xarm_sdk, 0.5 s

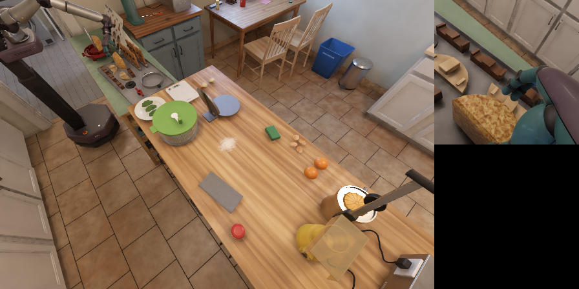R 574 -329 982, 12 -28 -95, -92 -39 0, 68, tips 15 5 124, 24 88 125, 6 88 125, -10 40 66, -22 39 59. Base. Camera 374 -2006 1852, 31 42 -85, 79 -62 -2
arm.set_servo_cartesian([574.3, -329.3, 982.1, -180.0, -18.0, -67.3])
arm.set_gripper_position(602)
arm.move_thumb(14.8, 5.2, 124.4)
arm.move_index(23.7, 88.4, 125.5)
arm.move_middle(6.2, 88.0, 125.3)
arm.move_ring(-10.0, 40.0, 65.9)
arm.move_little(-21.7, 39.0, 59.1)
base.move(0.0, 0.0, 0.0)

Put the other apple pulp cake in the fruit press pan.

arm.set_servo_cartesian([574.2, -330.7, 955.0, -180.0, -18.0, -67.3])
arm.set_gripper_position(605)
arm.move_thumb(14.9, 4.9, 124.4)
arm.move_index(23.7, 88.6, 125.5)
arm.move_middle(6.2, 88.2, 125.3)
arm.move_ring(-10.1, 40.0, 66.1)
arm.move_little(-21.1, 39.3, 58.8)
base.move(0.0, -0.1, 0.0)
